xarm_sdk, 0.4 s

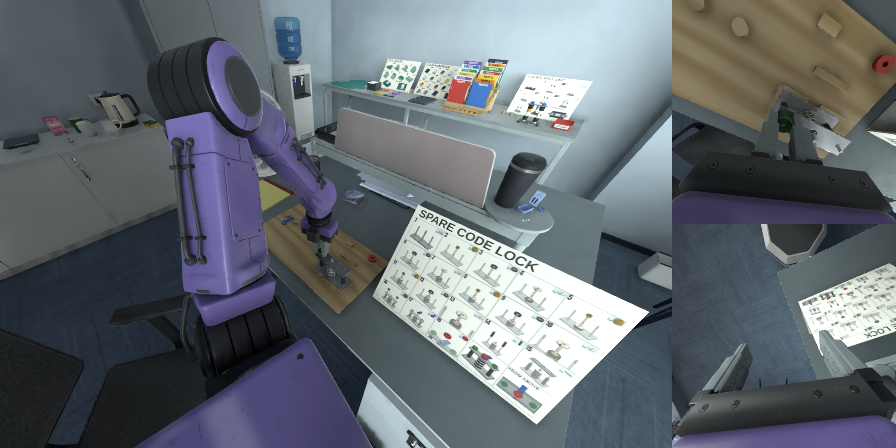R 461 -164 462, 0 0 -100, 0 100 0, 94. L 326 493 89, 0 1 -100, 49 -87 0, 19. Base. Head 56 42. Camera 97 70 627, 42 62 -67, 83 -56 0
right.set_servo_cartesian([460.9, -164.3, 461.5, 180.0, 0.1, 180.0])
right.set_gripper_position(850)
left.set_servo_cartesian([326.0, 493.0, 88.8, -179.8, -0.3, 29.4])
left.set_gripper_position(175)
base.move(0.0, 0.0, 0.0)
head.move(56.1, 41.9)

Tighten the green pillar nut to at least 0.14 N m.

right.set_servo_cartesian([461.1, -164.3, 461.5, 180.0, 0.1, 180.0])
left.set_servo_cartesian([325.8, 492.4, 88.5, -180.2, -0.2, 29.4])
left.set_gripper_position(265)
base.move(0.0, -0.1, 0.0)
